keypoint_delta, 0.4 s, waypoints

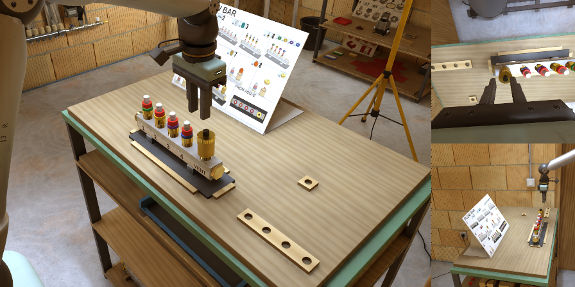R -27 432 705, 0 100 1, -68 0 73, 28. Base. Camera 668, 1 59 80, 100 -2 0

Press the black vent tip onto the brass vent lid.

R481480472515501483485501515 B500500500
